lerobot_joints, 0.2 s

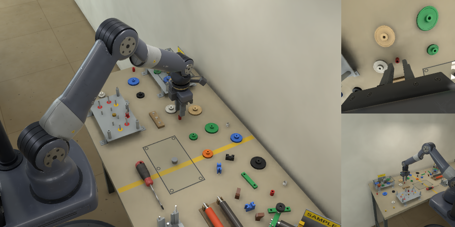R joints -18 57 69 0 55 17, 578 165 868, -1 -1 -100, 1 -100 1, 26. Torso joints 534. Base. Camera 78 -800 1907, 31 65 -70, 90 -44 -1
{"j1.pos": -17.6, "j2.pos": 57.0, "j3.pos": 68.6, "j4.pos": -0.2, "j5.pos": 54.9, "j6.pos": 17.1, "grip.pos": 24, "t1.pos": 533.5, "forward.pos": 0.0, "left.pos": 0.0, "turn_left.pos": 0.0}

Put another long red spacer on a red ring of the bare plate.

{"j1.pos": -17.8, "j2.pos": 58.3, "j3.pos": 68.7, "j4.pos": -0.2, "j5.pos": 53.5, "j6.pos": 17.3, "grip.pos": 24, "t1.pos": 533.5, "forward.pos": 0.0, "left.pos": 0.2, "turn_left.pos": 0.0}
